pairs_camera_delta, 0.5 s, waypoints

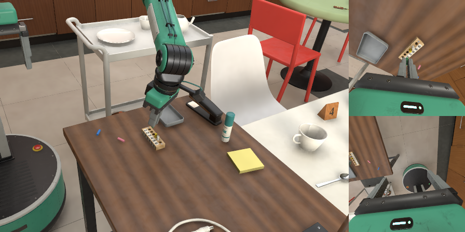R -362 -99 646, -9 81 58, -85 25 -47, 110. L -58 13 904, -28 72 63, -46 48 -75, 5. Camera 1386, 8 -81 -58

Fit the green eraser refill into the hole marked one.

R: position x=+0 y=+0 z=+0 rotation rx=+0.0 ry=+0.0 rz=-0.1 | L: position x=-3 y=+3 z=+23 rotation rx=+5.9 ry=-10.8 rz=+4.2 grip=-5
